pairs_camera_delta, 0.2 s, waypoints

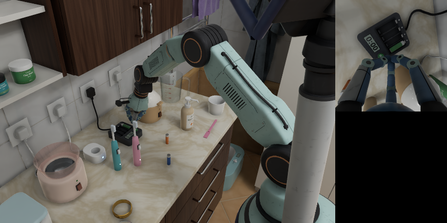R -151 35 1247, -28 70 65, 2 -68 74, 0, tips 0 -8 146, 7 4 146, -7 4 146. Camera 814, 0 -82 -57

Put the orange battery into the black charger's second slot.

position x=+47 y=+1 z=-21 rotation rx=-3.0 ry=-5.1 rz=-2.3 grip=+35 thumb thumb_x=+0 thumb_y=-14 thumb_z=+0 index index_x=+17 index_y=+10 index_z=+0 middle middle_x=-17 middle_y=+10 middle_z=+1
